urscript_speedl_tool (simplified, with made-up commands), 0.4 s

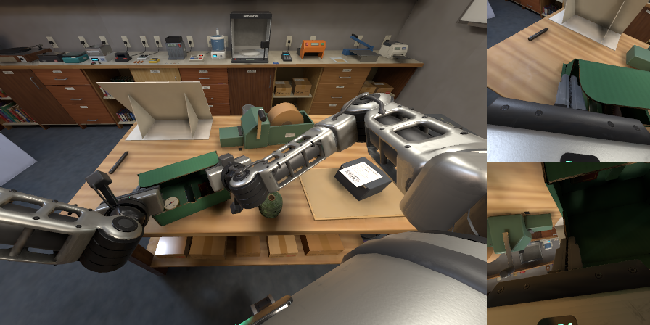R -73 362 347, -40 48 78, -89 3 -46, 2. L -269 360 252, -35 48 80, 92 3 39, 2. Base. Head -24 46. Camera 511, 0 72 70, 100 0 0

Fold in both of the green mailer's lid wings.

right: speedl(in_tool([0.000, 0.000, 0.000, 0.00, 0.00, 0.00]), a=5)
right: rq_move(255)
left: speedl(in_tool([0.001, 0.000, -0.002, 0.00, 0.01, 0.00]), a=5)
left: rq_move(214)
set_base([0.000, 0.000, 0.000])
set_head([0.00, 0.00])
